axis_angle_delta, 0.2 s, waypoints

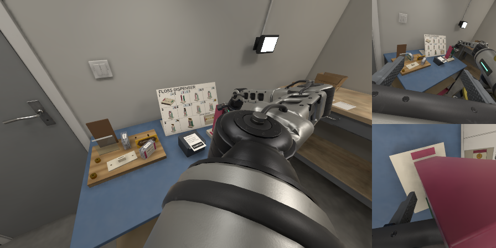R 109 -737 110, 21 -18 -96, 74 -61 27, 70. L 375 247 496, 7 -98 -16, -99 -8 7, 110. Base. Head -66 37. Camera 76 -80 557, 33 -73 -60, -91 -41 0

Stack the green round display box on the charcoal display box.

right position: 0.0 0.0 4.6; rotation: -0.18 0.44 -0.88 0.1
left position: 0.0 0.0 0.0
base: 0.0 0.0 0.0
head: 0.1 0.0
